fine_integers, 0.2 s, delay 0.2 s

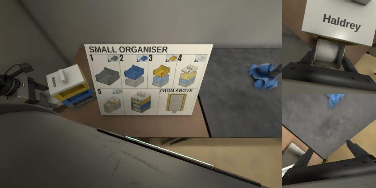R 446 -389 1067, 5 -1 -100, -22 -98 0, 110. L 196 454 927, 26 -24 -94, -67 -74 0, 77. Base. Head 17 60. Camera 104 20 1340, 47 15 -87, 30 -96 0
44608,-38851,106738,31147,-3499,796,11000,19571,45376,92656,27700,-10756,4982,7704,0,0,0,3002,10511

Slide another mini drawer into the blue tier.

44582,-38857,106746,31149,-3500,798,11000,19566,45349,92698,27764,-10792,4940,10004,-2,-1,-1,3000,10513
